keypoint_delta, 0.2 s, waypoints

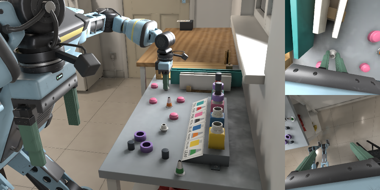R -155 245 398, 0 100 0, -23 0 -97, 110. L 82 489 1192, 0 100 -1, -24 -1 -97, 19. Base. Camera 515, -2 41 91, 100 5 0

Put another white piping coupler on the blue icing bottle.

R500500500 L504480487502500507498500492
